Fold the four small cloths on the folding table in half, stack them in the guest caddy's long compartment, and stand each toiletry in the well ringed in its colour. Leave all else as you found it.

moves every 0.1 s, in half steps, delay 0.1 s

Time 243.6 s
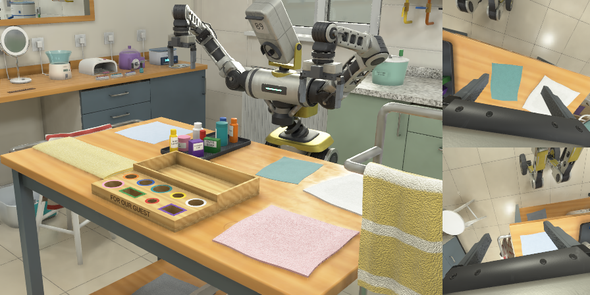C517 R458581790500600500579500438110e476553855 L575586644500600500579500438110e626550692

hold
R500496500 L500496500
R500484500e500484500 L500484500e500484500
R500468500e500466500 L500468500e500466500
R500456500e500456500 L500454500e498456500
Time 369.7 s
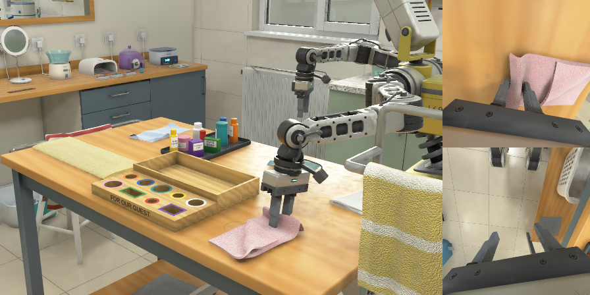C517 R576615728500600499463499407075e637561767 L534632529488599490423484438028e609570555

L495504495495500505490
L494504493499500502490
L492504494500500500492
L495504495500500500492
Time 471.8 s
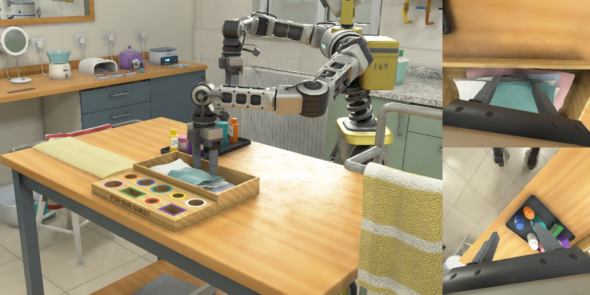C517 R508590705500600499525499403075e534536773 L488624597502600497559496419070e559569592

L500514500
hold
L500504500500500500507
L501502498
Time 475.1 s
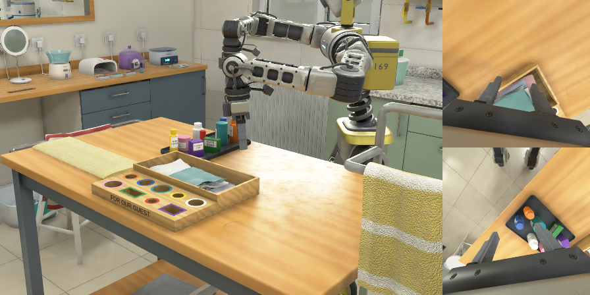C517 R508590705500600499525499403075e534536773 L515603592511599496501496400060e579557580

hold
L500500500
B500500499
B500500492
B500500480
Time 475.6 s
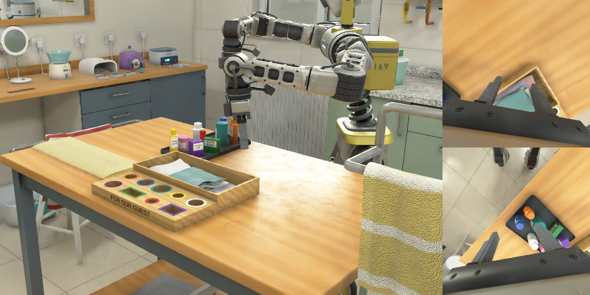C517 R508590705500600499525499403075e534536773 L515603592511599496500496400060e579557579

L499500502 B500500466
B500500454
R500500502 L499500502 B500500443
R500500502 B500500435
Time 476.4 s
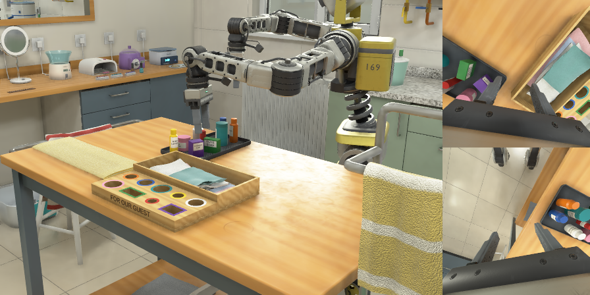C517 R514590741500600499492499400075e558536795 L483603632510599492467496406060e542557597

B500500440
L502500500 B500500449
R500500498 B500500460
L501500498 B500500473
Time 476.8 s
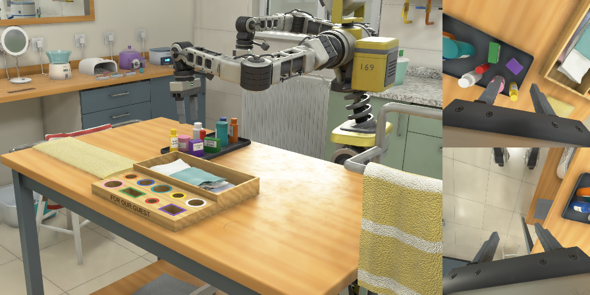C517 R521590757500600499476499403075e576536804 L473603654508599491452496412060e523557613

B500500488
R500500498 L501500496
hold
hold
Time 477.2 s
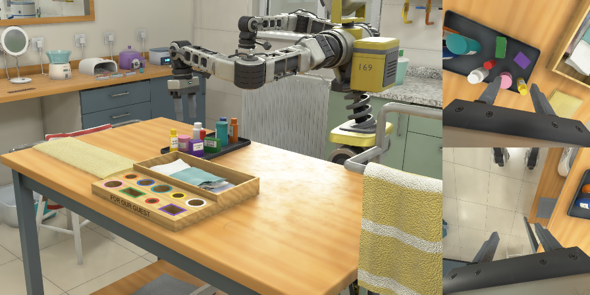C517 R524590761500600499471499404075e581536806 L471603661508599490448496415060e519557617

hold
L506506492494510493500
L515512484488518484500
L518516481486522483500
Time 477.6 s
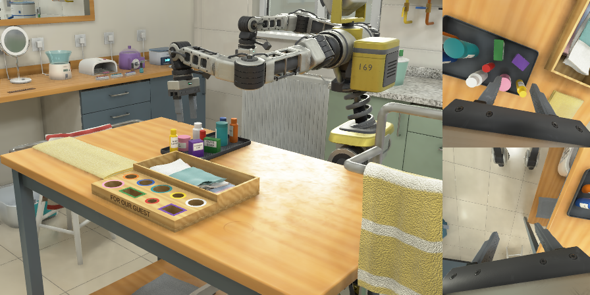C517 R524590761500600499471499404075e581536806 L472604660511599487444495417060e519557617

L518516481484522483500
L520518479484520483500
L520518481486522483497
L518520481486522483497
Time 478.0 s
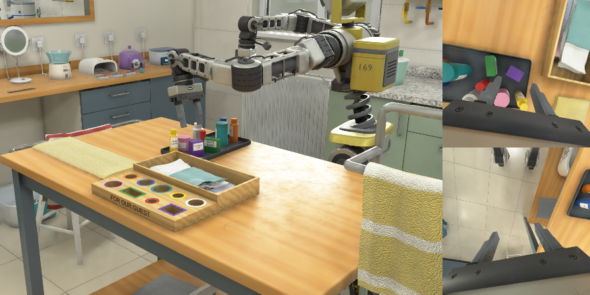C517 R524590761500600499471499404075e581536806 L477607655520594473430494428060e517559620

L514522482486522483500e494498508
L513524485486522483500e487488514
L509524487486520483500e487494515
L506526490488516486500e489502515
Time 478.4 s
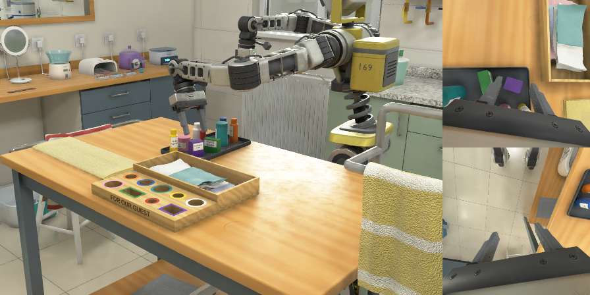C517 R524590761500600500471499404075e581536806 L479612652526588461420497440057e515559622

L504526493491514490500e489504515
L501524498495508495500
L500522500
L500522500
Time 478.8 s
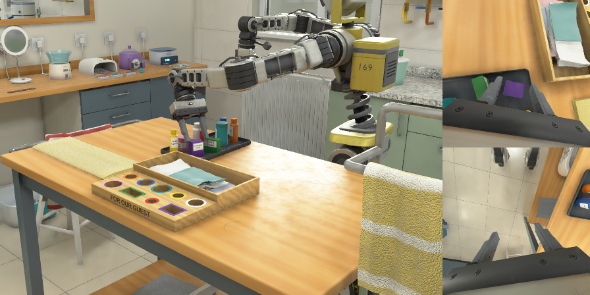C517 R524590761500600499471499404075e581536806 L480618650528583452414499449057e513560625

L500518500
L500512500
L500506500
hold
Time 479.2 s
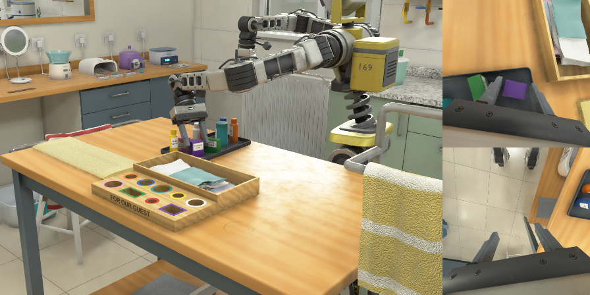C517 R524590761500600499471499404075e581536806 L480621650528583452414499449057e513561625

hold
L500500500
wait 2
L500500500500500498497
hold
L500500500500500500497
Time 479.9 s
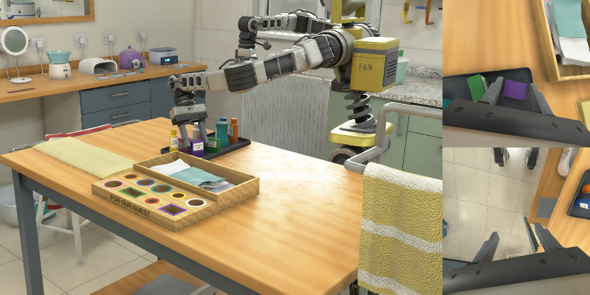C517 R524590761500600499471499404075e581536806 L480622650529583451414500449054e513561625

hold
L500500500500500500497
hold
L500500500500500500497
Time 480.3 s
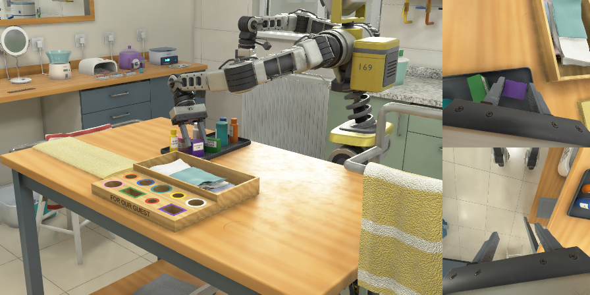C517 R524590761500600499471499404075e581536806 L480622650529583452414500449048e513561625

hold
L500500500500500500497
hold
L500500500500500500497
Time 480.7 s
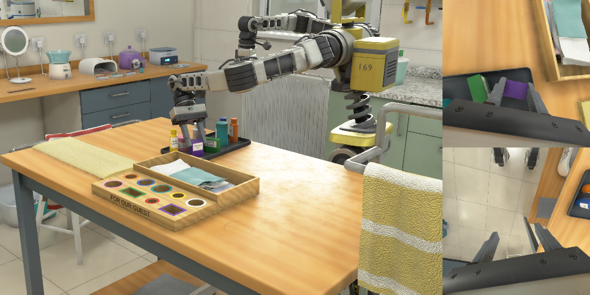C517 R524590761500600499471499404075e581536806 L480622650529583452414500449042e513561625

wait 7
L500496500
L500488500
L500468500
L500448500e499470494
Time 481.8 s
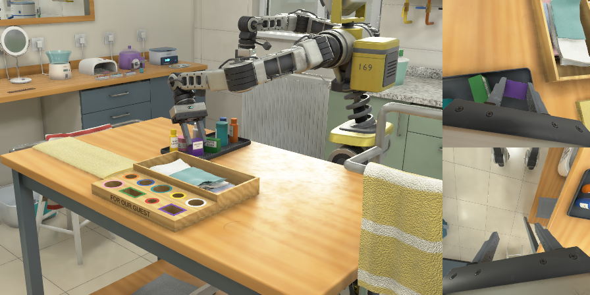C517 R524590761500600499471499404075e581536806 L480620650529583451414500449041e513561625

L500440498e498450492
L500438490500502500500e500444490
L499450469500508500500e511456479
Re500500500 L495462448500514500500e523470468
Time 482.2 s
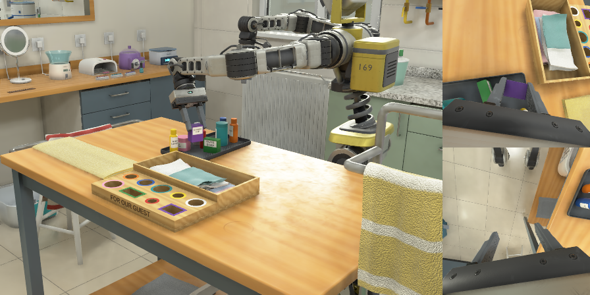C517 R524590761500600499471499404075e581536806 L480607648527583451413499450041e513552624

L494480434500522500500e532486461
L492494426500528500500
L493500419500530500500
L493500419498530500500
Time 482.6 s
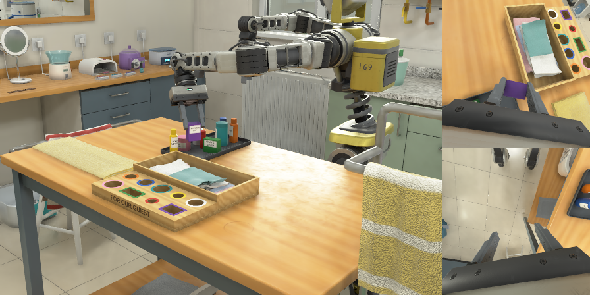C517 R524590761500600499471499404075e581536806 L479603635520583448407500464041e520548615

L492500417498530500500
L492500417500532500500
L492500416500532500500
L492500416500530500500e556510468
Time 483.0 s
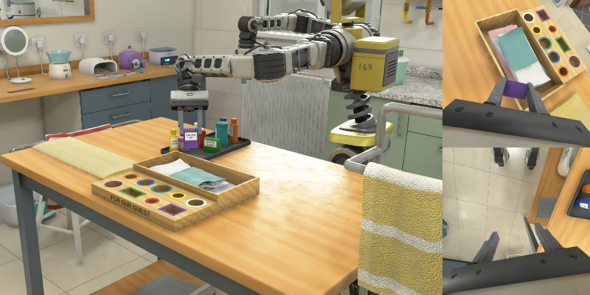C517 R524590761500600499471499404075e581536806 L477603615505583444401500490041e531549605

L492500416500530500500e556510470
L492500416498532500500e555510474
L492500416498532500500e556506476
L492500416500530500500e549508482
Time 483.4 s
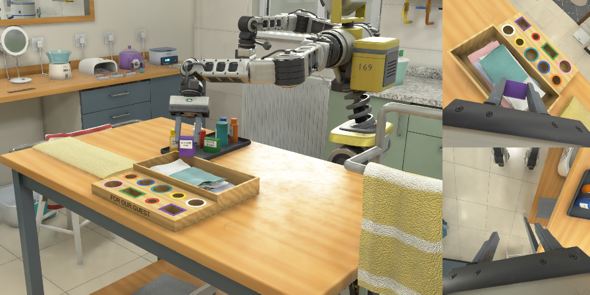C517 R524590761500600499471499404075e581536806 L475603596492583444401500514041e544551598

L492500416500530500500
L492500417500532500500
L493500419498532500500
L491500420498530500500
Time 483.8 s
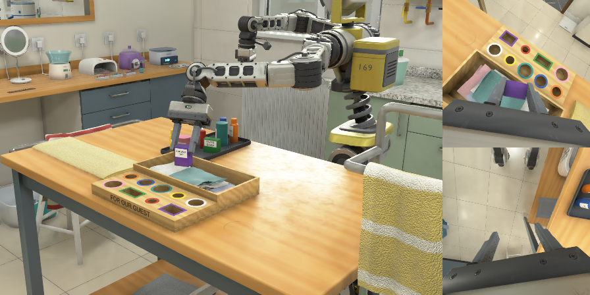C517 R524590761500600499471499404075e581536806 L473603577480583448407500536041e555552595

L493500421500530500500
L494500423500532500500e524508496
L494500425500532500500e516510498
L492500426500530500500e506508501
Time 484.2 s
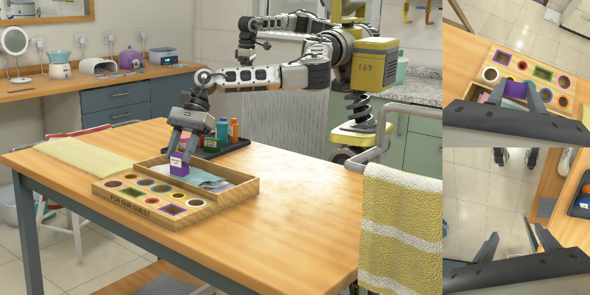C517 R524590761500600499471499404075e581536806 L472603559468583454418500557041e560553593

L495500427498520500500e492504502
L495500429498510500500e476504504
L496504433e466504506
L497512439e465504509
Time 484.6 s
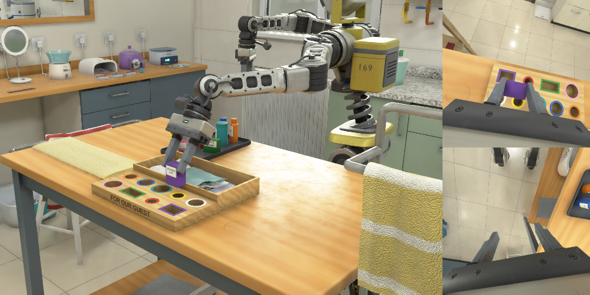C517 R524590761500600499471499404075e581536806 L470603545462583458426500567041e558554594

L497528455e465508509
L498542474
L499536488
L501520496
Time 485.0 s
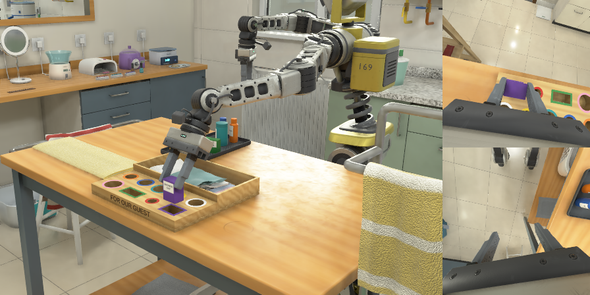C517 R524590761500600499471499404075e581536806 L470610534462583458426500567041e551556596

L500508500
hold
hold
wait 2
L498506499
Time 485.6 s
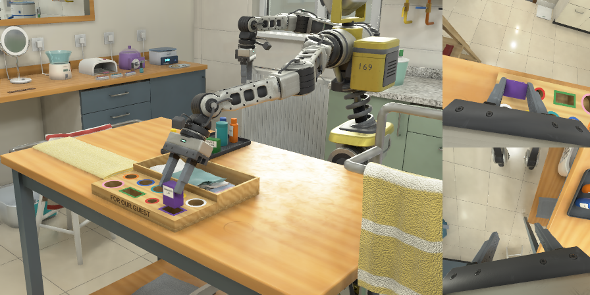C517 R524590761500600499471499404075e581536806 L470612534462582458426500567041e550556596

L495510497
L496510499
L498508500
hold
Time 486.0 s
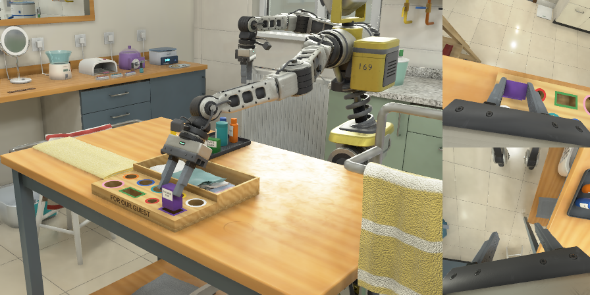C517 R524590761500600499471499404075e581536806 L469614534462583458426500567041e549557597

hold
hold
L500502500
L498504500
L498504500
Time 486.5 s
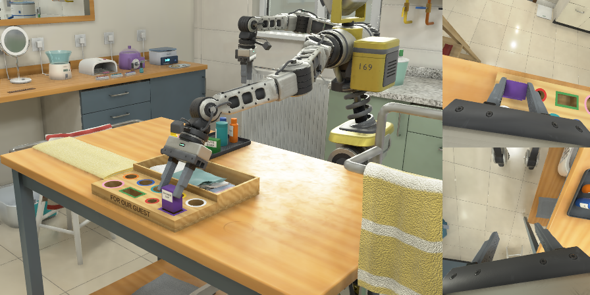C517 R524590761500600499471499404075e581536806 L469615534462583458426500567041e549557597

L500506500
L500506500
L500508500
L500512500
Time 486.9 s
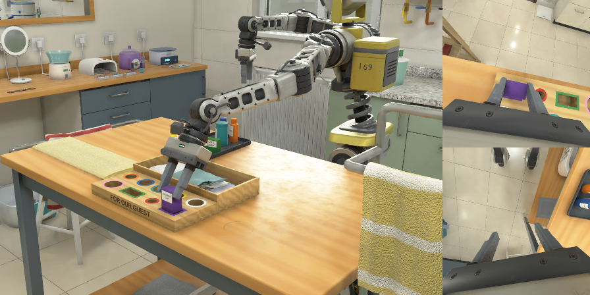C517 R524590761500600499471499404075e581536806 L469615534462582458426500567042e548557597

L500512500
L500510500
hold
hold
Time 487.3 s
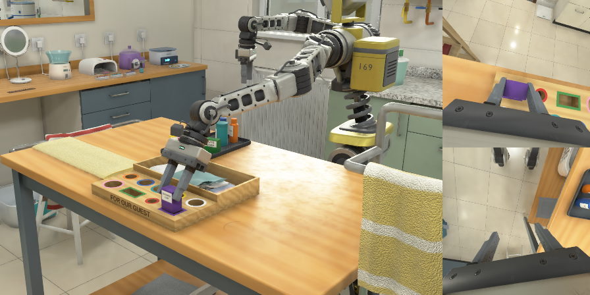C517 R524590761500600499471499404075e581536806 L469616534462582458426500567042e548558597

hold
L502504500
hold
L501502498
hold
L501502498
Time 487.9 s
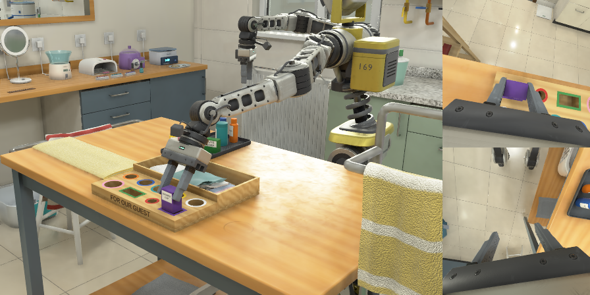C517 R524590761500600499471499404075e581536806 L469616534462582458426500567041e548558597

hold
L501504498
hold
hold
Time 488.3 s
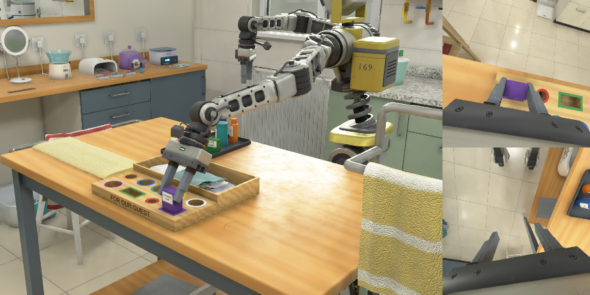C517 R524590761500600499471499404075e581536806 L469617534462583458426500567041e548558597

hold
L500504500
L500510502
L500512502
L500512500
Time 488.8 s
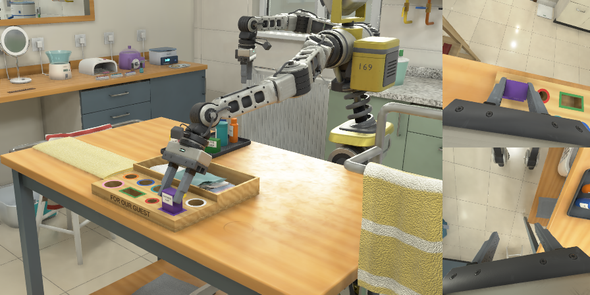C517 R524590761500600500471499404075e581536806 L469618534462583458426500567041e548558598

L498512500
L498510500
L500508500
L500506500
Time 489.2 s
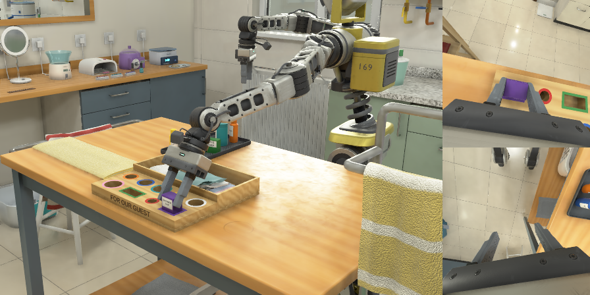C517 R524590761500600499471499404075e581536806 L469621534462583458426500567041e547559598

hold
hold
L500500500
hold
L500500500500500500511
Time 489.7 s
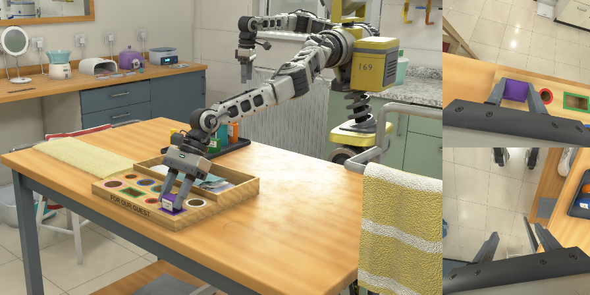C517 R524590761500600499471499404075e581536806 L469622534462583458426500567041e546559598

hold
hold
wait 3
L500492500
L500482502
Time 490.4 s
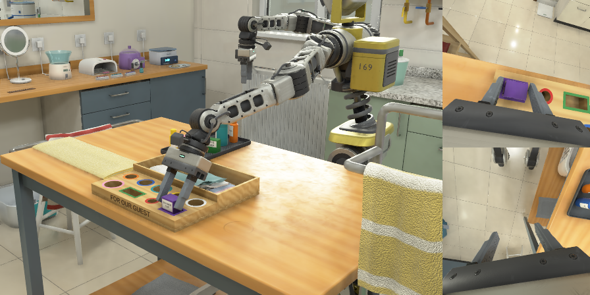C517 R524590761500600499471499404075e581536806 L469622534462583458426500567052e546559598

L502470510
L501458520
L502448533
L503444545
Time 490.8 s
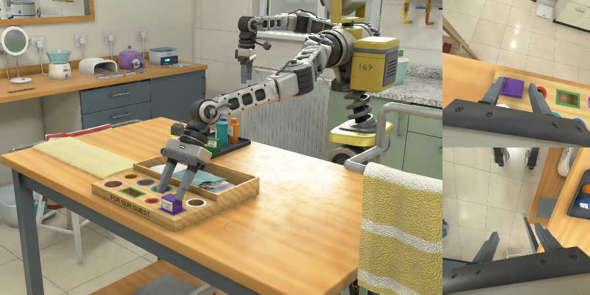C517 R524590761500600500471499404075e581536806 L469615536462583458426500567052e550556596

L504456559
L503472573e533494490
L501486582e527500493
L502498586502502500500
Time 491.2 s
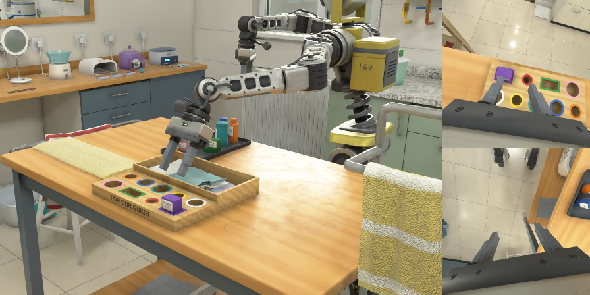C517 R524590761500600499471499404075e581536806 L470605549462582458426500567052e559553594

L502502592501512498500
L501502597501522496500
L503502596501528496500e518500498
L501504598502532493500e514504499
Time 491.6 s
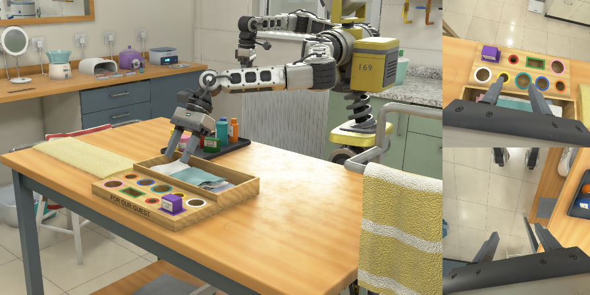C517 R524590761500600500471499404075e581536806 L470605569460583461432501573052e564552593

L502504600502534493500e510502500
L502502602502534493500e502496500
L502502602503534495500e498498500
L503502604503536495500e494498499
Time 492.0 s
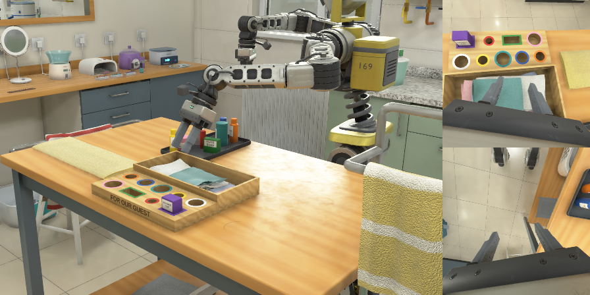C517 R524590761500600500471500404075e581536806 L471605592455585473452503588052e566552593

L503502604501536494500e482496502
L503502604501534494500e474502504
L501500605503534495500
L505504604502534493500
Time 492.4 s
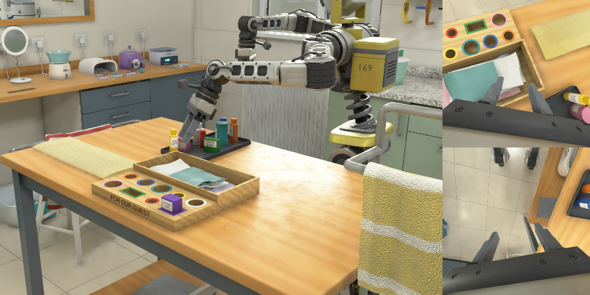C517 R524590761500600499471499404075e581536806 L472605615453587486478504597052e563552593

L504502602501534494500
L506500601501534496500e459500510
L506500599503534495500e456504513
L504500600502534493500e448498515
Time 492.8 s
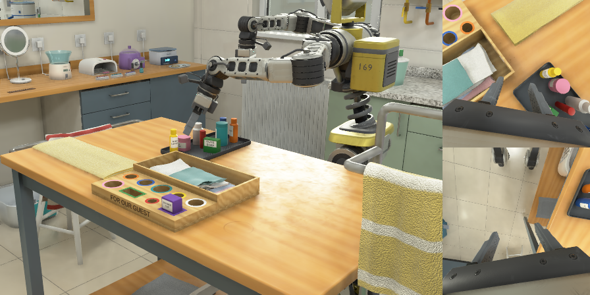C517 R524590761500600500471499404075e581536806 L473606638455589499504504600052e555551595

L503502598501532494500e443496520
L505502596501532494500e444498522
L506500593503534495500
L506502591501530496500
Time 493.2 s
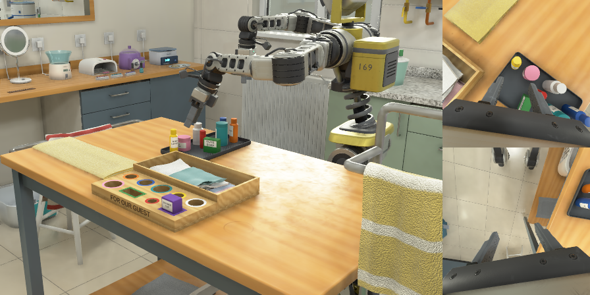C517 R524590761500600500471499404075e581536806 L474606660461591510530502596052e542550599

L505502587501518498500
L504506583
L503524571
L503542555
